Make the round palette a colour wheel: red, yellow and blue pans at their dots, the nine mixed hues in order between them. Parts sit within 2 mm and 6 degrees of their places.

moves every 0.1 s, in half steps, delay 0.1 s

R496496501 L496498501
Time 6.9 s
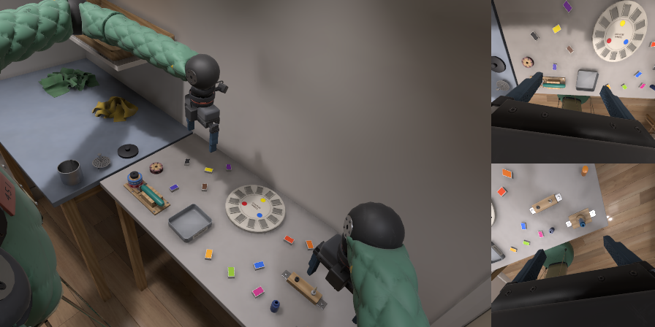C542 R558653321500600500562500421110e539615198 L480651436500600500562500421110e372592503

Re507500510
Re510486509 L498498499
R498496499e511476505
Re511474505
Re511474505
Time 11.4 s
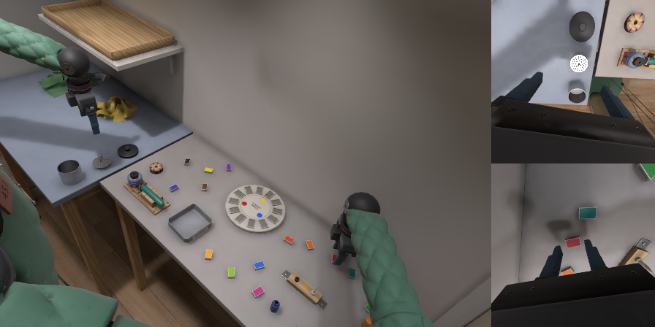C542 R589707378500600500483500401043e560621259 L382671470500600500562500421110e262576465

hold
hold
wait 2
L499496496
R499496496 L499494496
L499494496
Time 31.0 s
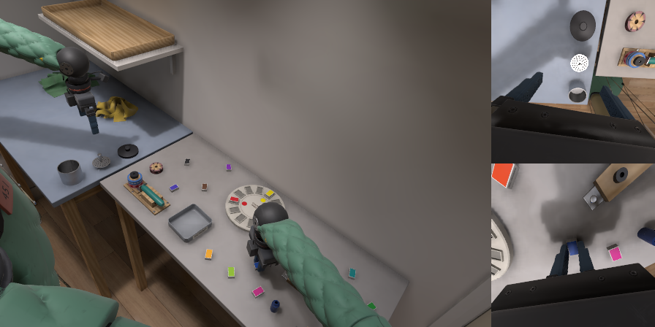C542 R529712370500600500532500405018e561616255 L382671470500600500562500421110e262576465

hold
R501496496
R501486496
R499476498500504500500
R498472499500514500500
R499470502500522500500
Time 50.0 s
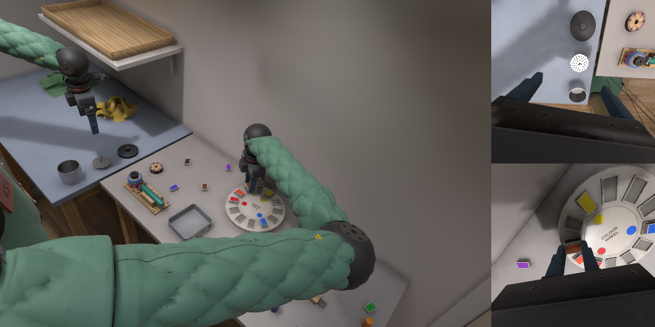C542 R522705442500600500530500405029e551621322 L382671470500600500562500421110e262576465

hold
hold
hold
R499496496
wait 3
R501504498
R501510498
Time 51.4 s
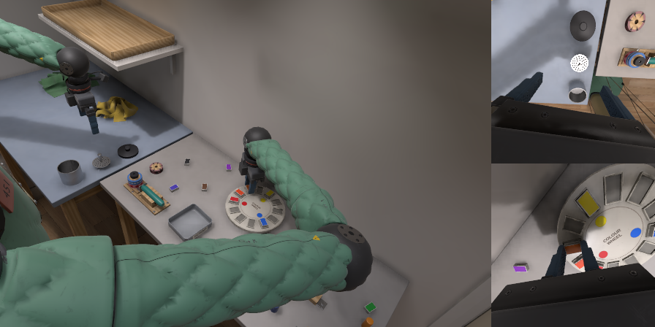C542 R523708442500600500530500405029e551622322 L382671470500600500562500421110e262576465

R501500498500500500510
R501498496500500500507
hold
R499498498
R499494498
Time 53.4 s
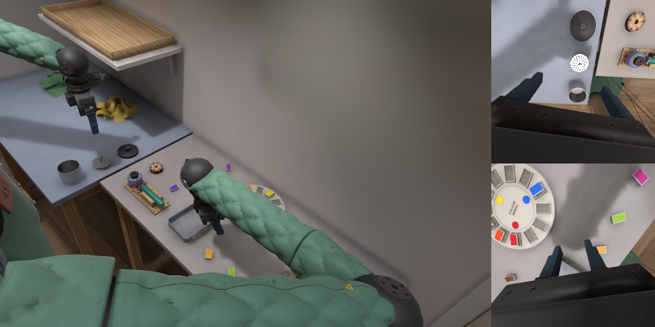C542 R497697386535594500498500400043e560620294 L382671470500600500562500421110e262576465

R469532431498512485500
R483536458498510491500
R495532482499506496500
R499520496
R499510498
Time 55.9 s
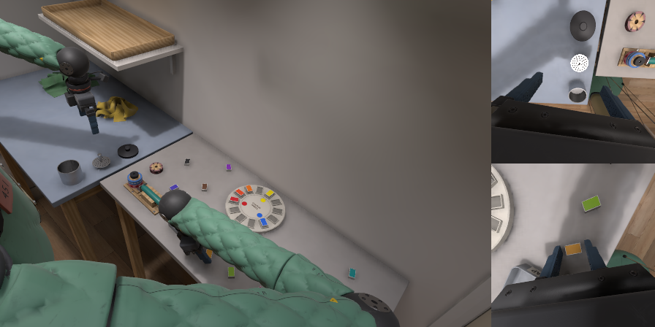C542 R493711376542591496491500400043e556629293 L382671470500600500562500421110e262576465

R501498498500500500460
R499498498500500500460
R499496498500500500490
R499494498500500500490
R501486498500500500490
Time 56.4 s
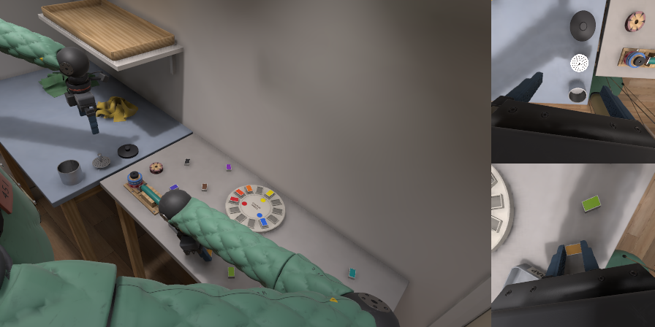C542 R493711376542591496491500400029e556629293 L382671470500600500562500421110e262576465

R502474501
R507456510
R516444523500502500500
R528446547500504500500
R541456568500506500500
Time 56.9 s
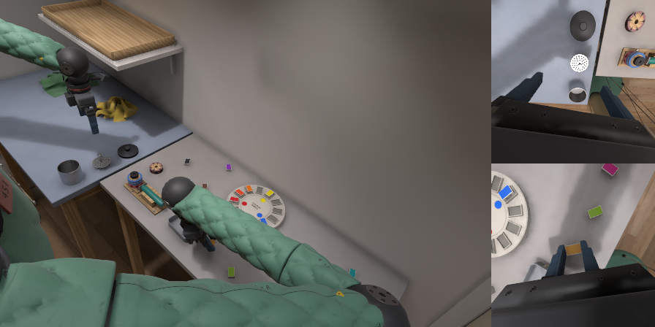C542 R495701381542591496490500400029e558625294 L382671470500600500562500421110e262576465

R550468580
R552480583502504501500
R553488585502504499500
R554494583501504498500
R553494585502504501500
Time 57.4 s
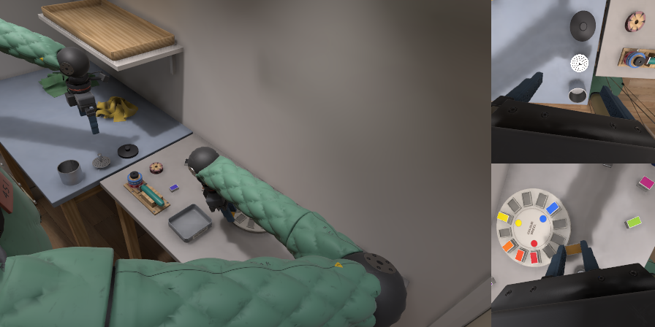C542 R511696406542591493485499401029e557618308 L382671470500600500562500421110e262576465

R553496587502504501500
R551498585502504499500
R553500587502504499500
R552504583
R550508580500504500500
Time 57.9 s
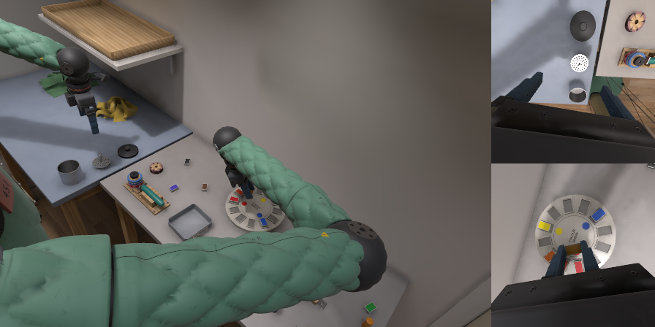C542 R526696430541591492481500402029e553616322 L382671470500600500562500421110e262576465

R541514568
R533520553502502499500
R517522528
R506522508
R501516496
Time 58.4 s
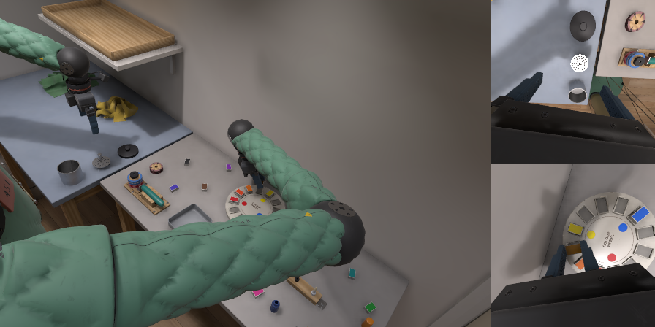C542 R533702443541591491479500402029e548618331 L382671470500600500562500421110e262576465

R499508496500500500500
R499502498
hold
hold
hold
R499504496
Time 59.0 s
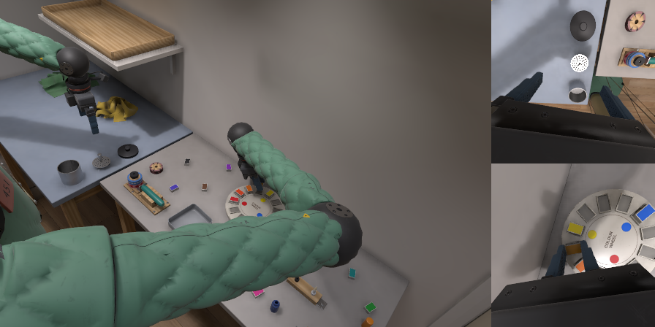C542 R533704443541591491479500402029e548619332 L382671470500600500562500421110e262576465

R501510496
R501512496
R501508496
R499506498
R499504498
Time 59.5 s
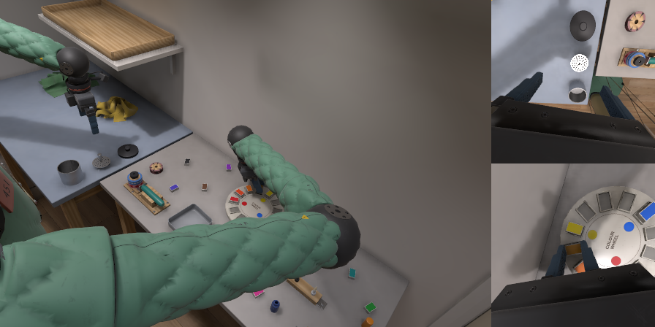C542 R533707442541591491479500402029e547620332 L382671470500600500562500421110e262576465

R499502498
R499500498500500500510
R499498498500500500507
hold
R501498498
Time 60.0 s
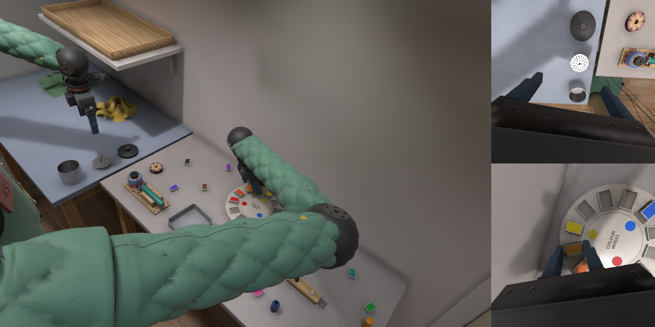C542 R533708443541591491479500402036e547621332 L382671470500600500562500421110e262576465

R501496498
R499484496
R500472494500502500496
R495460482501512502500
R489456464503520505500
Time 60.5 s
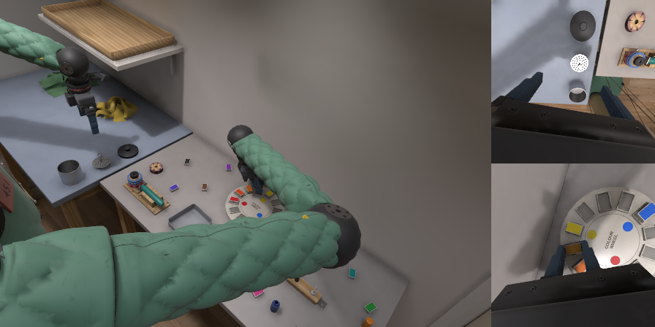C542 R533705442541591490478500402032e548619331 L382671470500600500562500421110e262576465

R485462442502528507500
R479470426502534507500
R476482416502536507500e513526447
R476488416504534507500
R476494416504536507500
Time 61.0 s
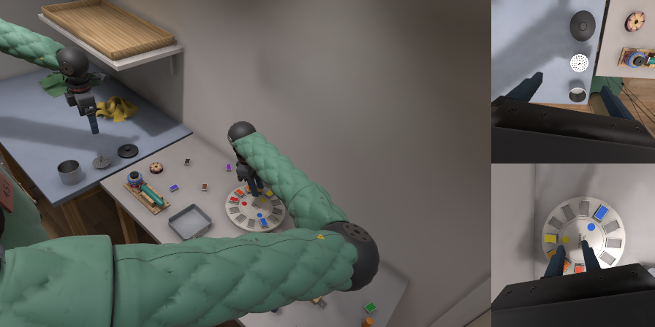C542 R528696427533593483453501412032e553620319 L382671470500600500562500421110e262576465

R476496416504536507500
R474498414504536507500
R476498416505536505500
R475500418505534505500
R476500416505536505500
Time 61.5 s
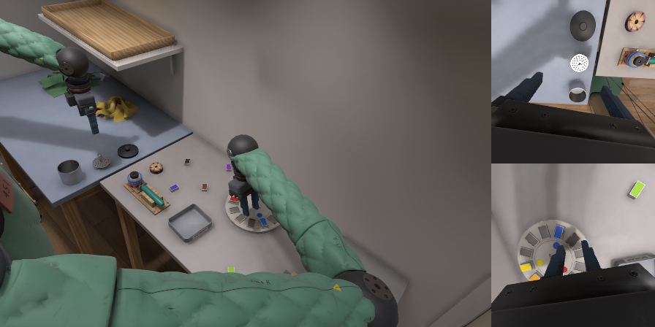C542 R522696404520596479427501432032e556627299 L382671470500600500562500421110e262576465

R476500416505536505500
R476500416507536506500
R475504418507534504500
R477506419507534504500
R476510421507534504500
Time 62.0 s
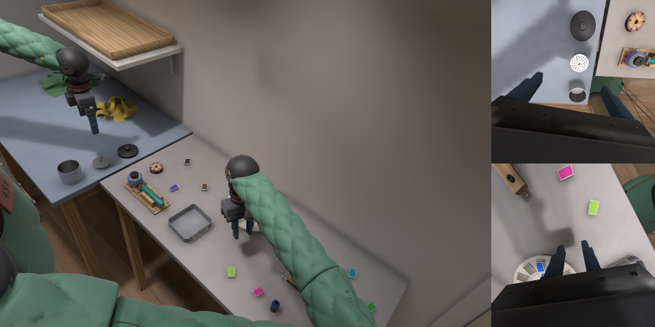C542 R515696382509598480408500460032e557632276 L382671470500600500562500421110e262576465

R478516423508534502500
R481526434506532502500
R485532450506528502500
R492532471504518501500
R497526489502508501500
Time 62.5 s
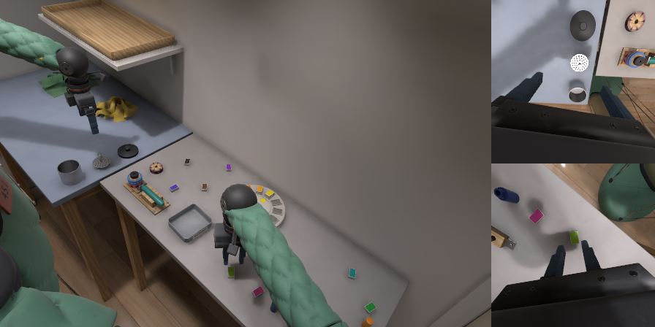C542 R509702364502599485400500490032e553637255 L382671470500600500562500421110e262576465

R499516498500504500500
R499510498
hold
hold
hold
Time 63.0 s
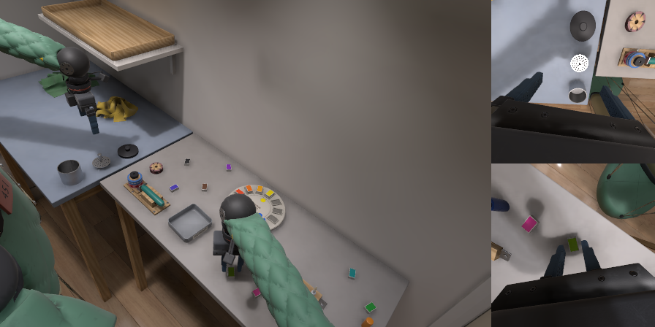C542 R509707363501599486400500494032e552639253 L382671470500600500562500421110e262576465

R501506496
R501516496
R501520498
R501516498
R499510498
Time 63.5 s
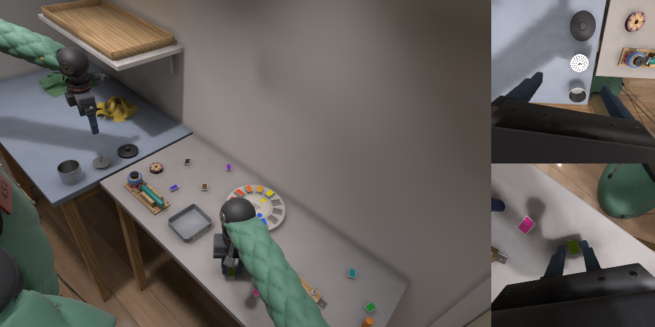C542 R509711363501599486400500494032e552640253 L382671470500600500562500421110e262576465

hold
hold
R501498498502500501468
hold
R499498498500500500500
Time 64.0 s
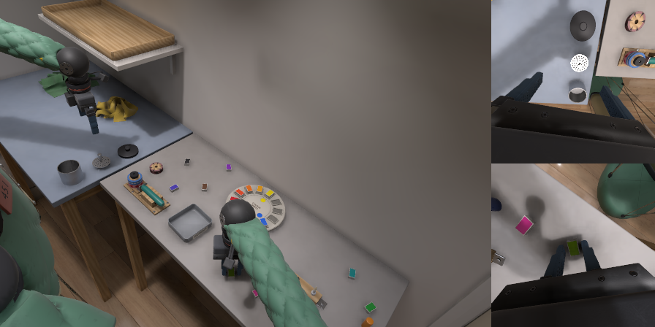C542 R509712363501599486400500494029e551640253 L382671470500600500562500421110e262576465

R499498498
R501496498
R501486498500498500500
R501474498500496500500
R503464503500486500500
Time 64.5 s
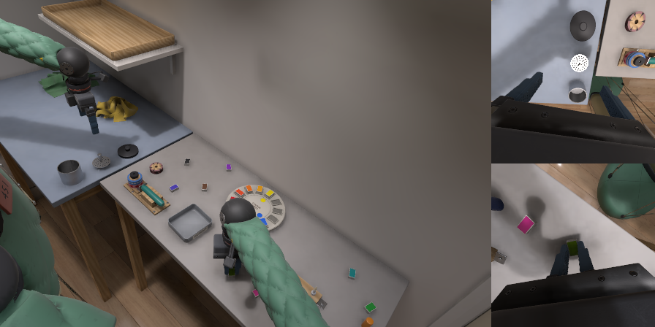C542 R509710363501599486400500493018e551640253 L382671470500600500562500421110e262576465

R507458510500476500500
R514458523500468500500
R521460535500464500500
R524470542500464500500
R527476545500464500500
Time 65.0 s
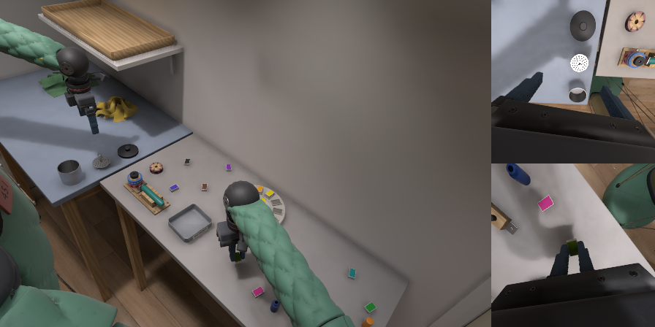C542 R513700369505599487406500467018e555634258 L382671470500600500562500421110e262576465

R528480547500462500500
R528486547502462501500
R528490547502464501500
R528492549502464501500
R529492552501464498500
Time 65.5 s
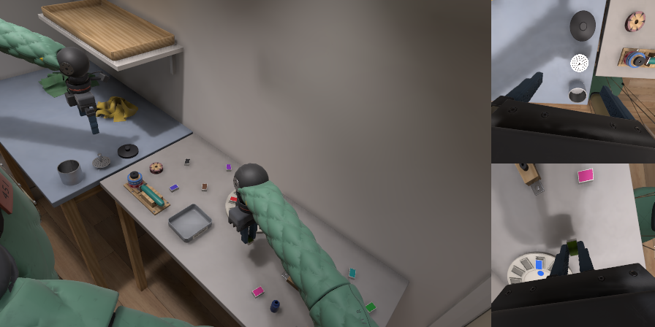C542 R521697383508599489423499436018e558630269 L382671470500600500562500421110e262576465

R528494549501464498500
R528496549500464500500
R530496550502464501500
R530498550502462501500
R528496549502462501500
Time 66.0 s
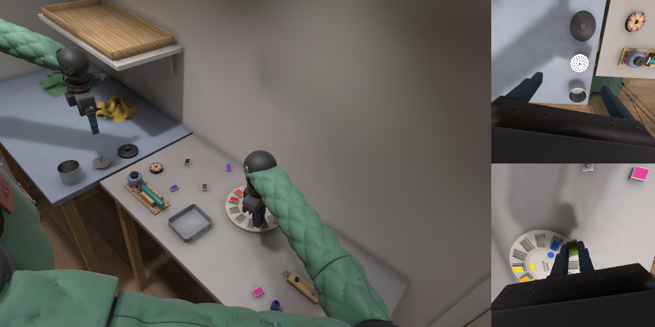C542 R529696397512599493449500414018e559625281 L382671470500600500562500421110e262576465

R526498549501464498500
R528498549501464498500
R527498551502464501500
R530500550502464501500
R528500549500462500500
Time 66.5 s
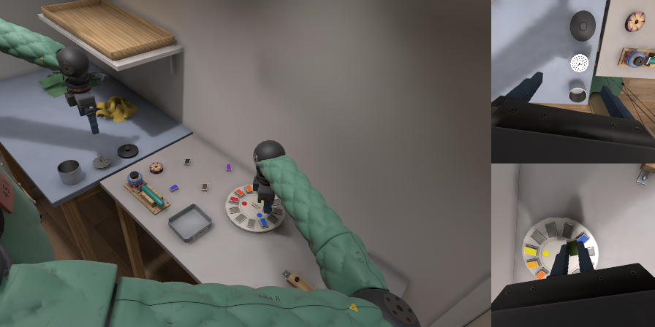C542 R537696412513599497482500402018e559622291 L382671470500600500562500421110e262576465

R528500549501462498500
R528504549502464499500
R526508547502464501500
R524512542500466500500
R517516536500470500500
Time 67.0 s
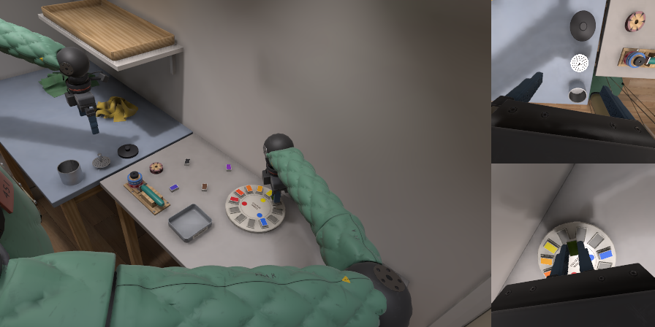C542 R545699427513599502520500402018e558619303 L382671470500600500562500421110e262576465

R511520520502480501500
R503518505502490499500
R501514498
R501506498
R501500498500500500500
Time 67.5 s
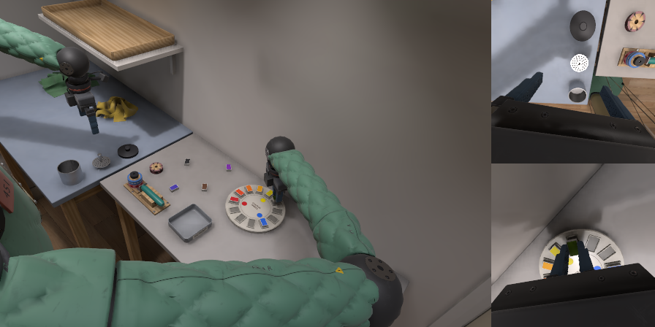C542 R546704430513599504530500405018e557620305 L382671470500600500562500421110e262576465

hold
hold
hold
R501504496
R501510496
R499512496
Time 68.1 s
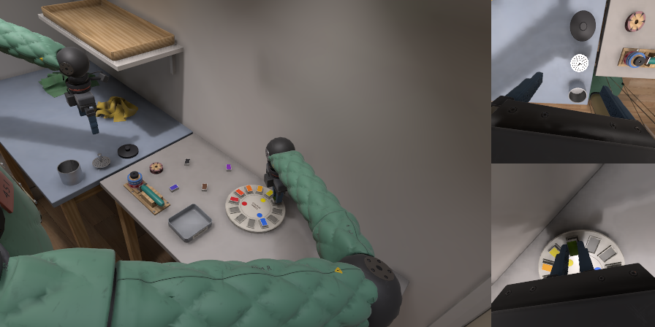C542 R547706430513599504530500405018e557621306 L382671470500600500562500421110e262576465

R499510498
R499508498
R499504498
R501502496
R501500496500500500510
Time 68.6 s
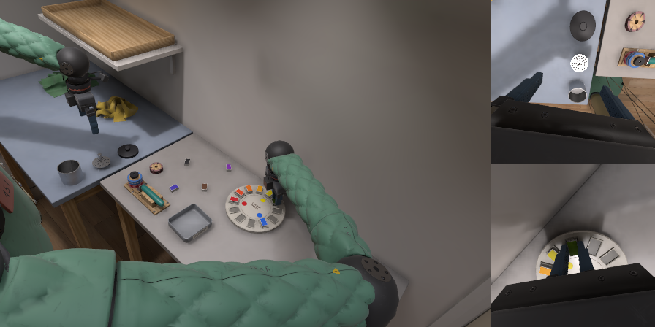C542 R547708430513599504530500405018e556622306 L382671470500600500562500421110e262576465

R501500496500500500506
hold
hold
R499494498
R499484498
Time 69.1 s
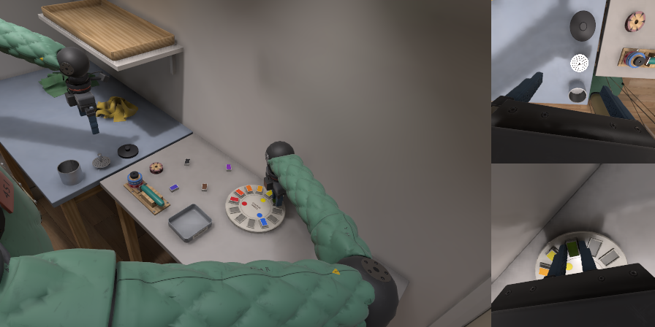C542 R547708430513599504530500405024e556622306 L382671470500600500562500421110e262576465

R502472494500500500508
R509460482499498502500
R520452464499496502500
R539458442499496502500
R551470421499496504500
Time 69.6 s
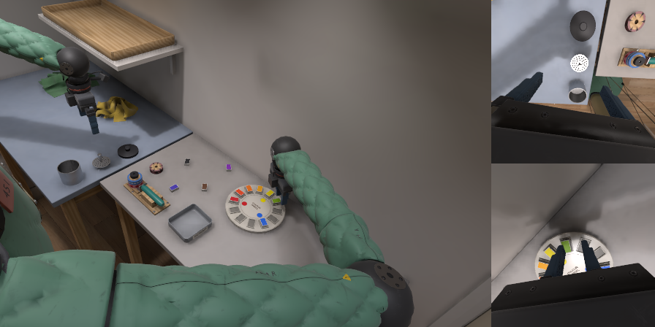C542 R552698423512599504532500405032e560617297 L382671470500600500561500421110e262576465

R556482412498494506500
R558488410499494504500
R558494412499496504500
R560496411499496504500
R561498409499494504500
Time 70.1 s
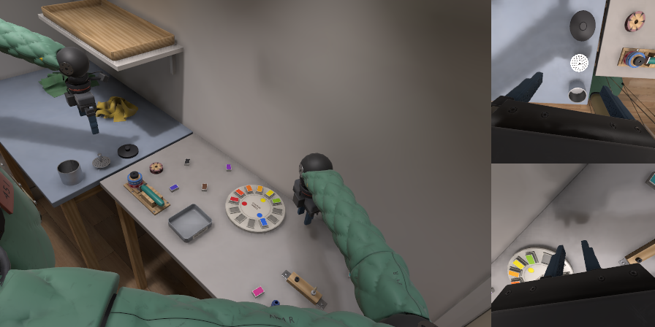C542 R566696401508600503536500407032e563613278 L382671470500600500562500421110e262576465

R559498408499494504500
R559498408499494504500
R561498407497494503500
R561498407497496503500e496482439
R561498409499496504500
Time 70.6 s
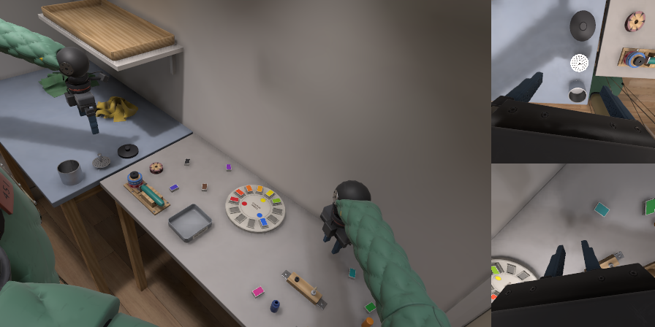C542 R584696374505600502542500409032e563608252 L382671470500600500562500421110e262576465

R559498408499494504500
R559502408497494503500
R558508410497494503500
R558516412
R548526426499496502500
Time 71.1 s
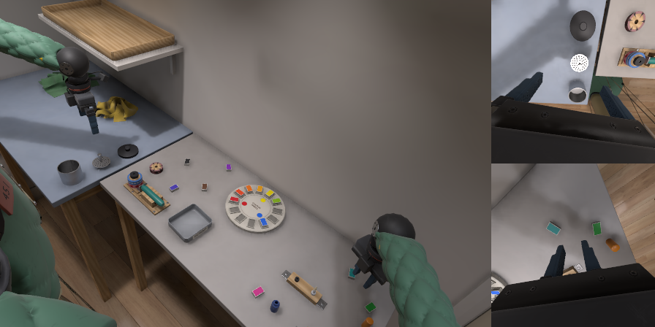C542 R599698352501600501546500411032e560606238 L382671470500600500562500421110e262576465

R538534440499496502500
R522534467499496502500
R508528488
R501518496
R499508498
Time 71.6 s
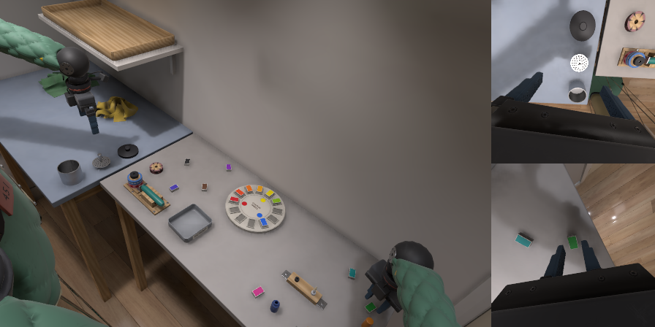C542 R606706342500600500549500413032e558608233 L382671470500600500562500421110e262576465

R498502499
hold
hold
hold
R498506499e505502518
R496516499
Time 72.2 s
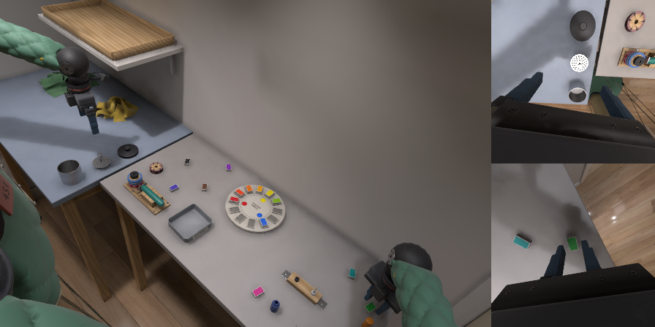C542 R606708342500600500549500413032e558608233 L382671470500600500562500421110e262576465

R496518499
R499518498
R501510498
R499504498
hold
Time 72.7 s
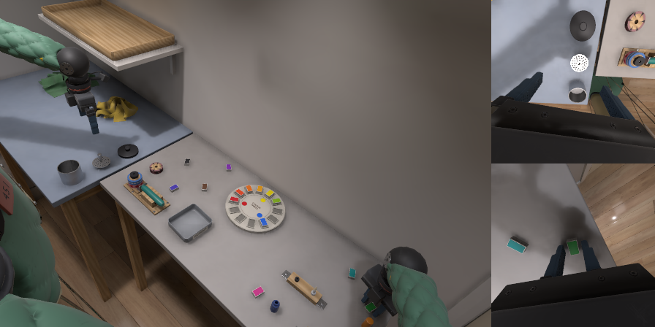C542 R606712342500600500549500413032e558609234 L382671470500600500562500421110e262576465

hold
R501498498500500500468
hold
R499498498
hold
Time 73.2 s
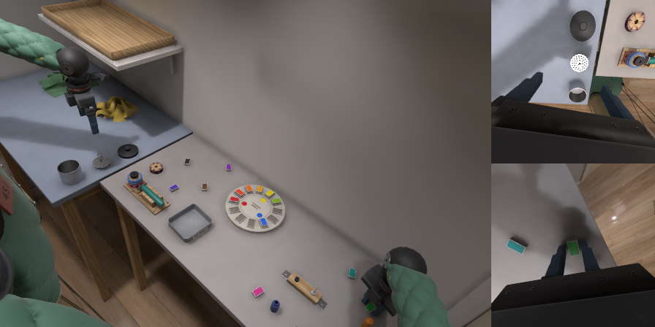C542 R606712342500600500549500413019e558610235 L382671470500600500562500421110e262576465

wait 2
R501496498
R501484498
R498470501500502500500
R488452513500508500500
R475438528500514500500
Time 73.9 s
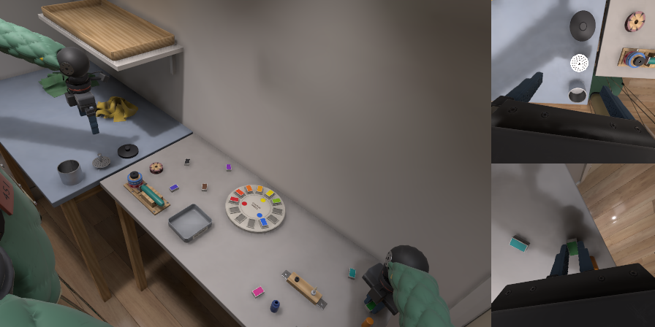C542 R606709342500600500548500412018e558608234 L382671470500600500562500421110e262576465

R458442553500518500500
R443456571500520500500
R436472582498522499500
R435482586499522502500e516508571
R432490587499522502500
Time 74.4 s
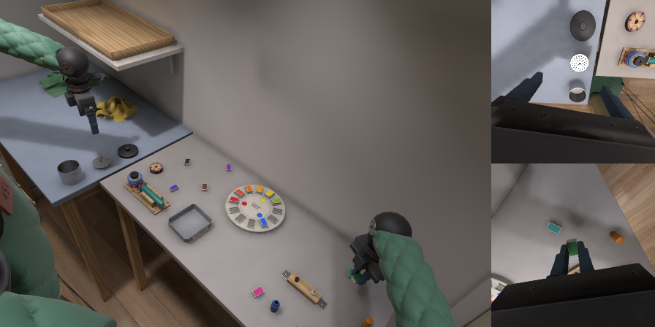C542 R594697358500600500532500405018e561607241 L382671470500600500562500421110e262576465

R432494587500522500500
R432498587502522501500
R432498587502520501500
R431498585500520500500
R433498585500522500500
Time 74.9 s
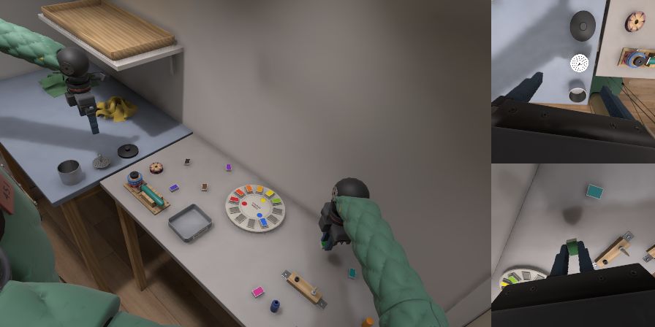C542 R576696382500600500512500401018e563611260 L382671470500600500562500421110e262576465

R432498587502522501500e497518593
R433500585502522499500
R433502585501522498500
R436508580500520500500
R442514573502518501500
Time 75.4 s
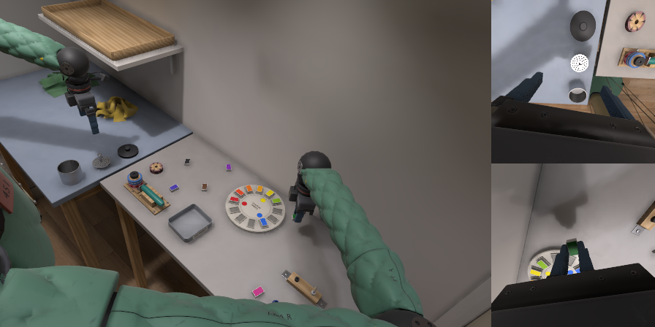C542 R555697409500600499489499401018e561617287 L382671470500600500562500421110e262576465

R452520559502516501500
R471524536500510500500
R488524513500506500500
R498518501
R499508498
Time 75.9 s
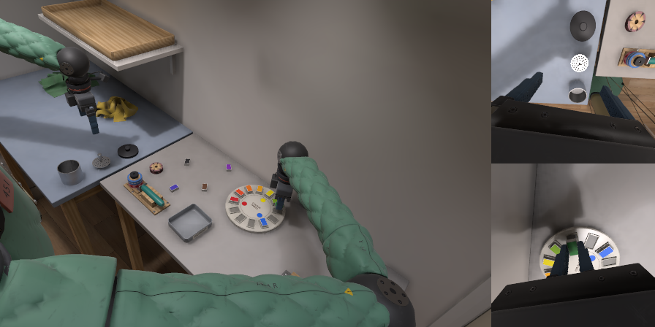C542 R547703420500600499479499402018e559621297 L382671470500600500561500421110e262576465

hold
R501498496
hold
hold
R499504498
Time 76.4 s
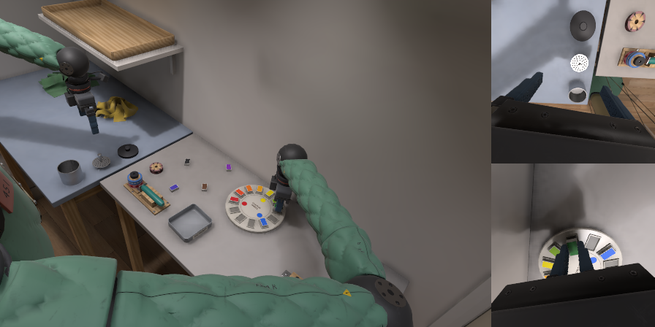C542 R547705420500600500479500402018e558622297 L382671470500600500562500421110e262576465

R499510498
R499512498
R501508498
R501508498
R499506498
